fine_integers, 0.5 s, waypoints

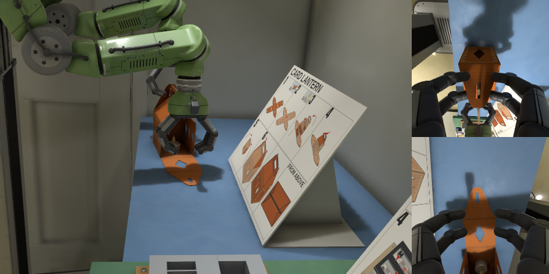R 353 -197 60, -1 -10 -100, -100 0 1, 46, tips 18 -31 131, 18 31 131, -18 32 131, -18 -31 131. L 355 47 137, 1 -31 -95, 100 0 1, 32, tips 18 24 131, 18 -25 131, -18 -24 131, -18 24 131. Base. Camera 143 -1179 436, 24 92 -31, 97 -23 6
35257,-19656,6013,21642,-21654,923,4632,1845,-3115,13086,1842,3117,13097,-1842,3152,13102,-1842,-3142,13107,35463,4686,13718,20450,20520,-3158,3250,1822,2396,13085,1842,-2453,13096,-1842,-2440,13107,-1842,2365,13067,0,0,0

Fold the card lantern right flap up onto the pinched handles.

35305,-24737,2359,21496,-21527,1429,4732,1845,-3108,13092,1842,3211,13089,-1842,3247,13094,-1842,-3154,13096,35485,4700,13734,20449,20519,-3165,1977,1823,1883,13088,1842,-1543,13095,-1842,-1340,13108,-1842,1447,13066,7,-3,0
